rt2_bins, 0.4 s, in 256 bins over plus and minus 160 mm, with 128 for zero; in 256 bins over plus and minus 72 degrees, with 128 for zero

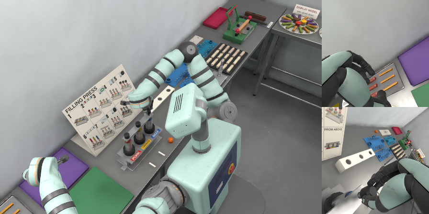R 408 -104 245, -3 -2 -100, 26 -96 1, 17, tips 13 24 104, 20 53 105, 5 53 105. L 452 440 334, 0 0 -100, -97 -26 0, 21, tips 14 -16 90, 14 -62 92, 5 -37 63. Base. Camera -123 524 1181, 39 -54 -75, -81 -59 0

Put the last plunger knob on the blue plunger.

0 128 128 118 128 128 128 248 128 128 128 128 128 128 128 128 128 128 128 128 128 128 128 190 128 128 128 128 128 128 128 128 128 128 128 128
